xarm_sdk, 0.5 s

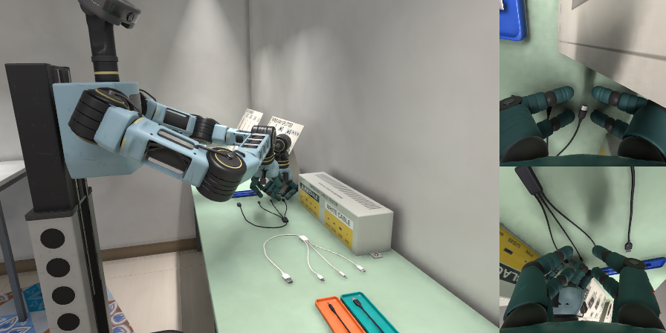R 507 59 74, 15 40 -91, -94 35 0, 26, tips 19 -21 131, 19 21 131, -19 21 131, -19 -21 131. L 586 158 -7, 0 0 -100, 99 16 0, 20, tips 19 18 109, 19 -18 109, -19 -18 109, -19 18 109. Base. Camera 235 -965 430, 20 95 -25, 98 -21 -3
right.set_servo_cartesian([506.7, 58.7, 74.0, 179.9, 24.9, -110.6])
right.set_gripper_position(195)
right.move_thumb(18.6, -20.9, 131.0)
right.move_index(18.6, 21.0, 131.1)
right.move_middle(-18.6, 21.1, 131.1)
right.move_ring(-18.6, -20.8, 130.7)
left.set_servo_cartesian([586.0, 158.4, -6.9, -179.8, -0.2, 99.2])
left.set_gripper_position(150)
left.move_thumb(18.6, 17.9, 109.0)
left.move_index(18.6, -18.0, 108.5)
left.move_middle(-18.6, -18.0, 108.5)
left.move_ring(-18.6, 18.1, 108.7)
base.move(0.0, 0.0, 0.0)

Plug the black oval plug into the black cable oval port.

right.set_servo_cartesian([506.8, 58.6, 74.0, 179.9, 24.9, -110.6])
right.set_gripper_position(192)
right.move_thumb(18.6, -20.1, 131.0)
right.move_index(18.6, 21.1, 131.0)
right.move_middle(-18.6, 21.0, 131.1)
right.move_ring(-18.6, -20.8, 130.5)
left.set_servo_cartesian([586.1, 158.1, -4.2, -179.7, -0.1, 99.2])
left.set_gripper_position(152)
left.move_thumb(18.6, 18.4, 108.9)
left.move_index(18.6, -18.2, 108.7)
left.move_middle(-18.6, -18.2, 108.7)
left.move_ring(-18.6, 18.2, 108.7)
base.move(0.0, -0.1, 0.0)
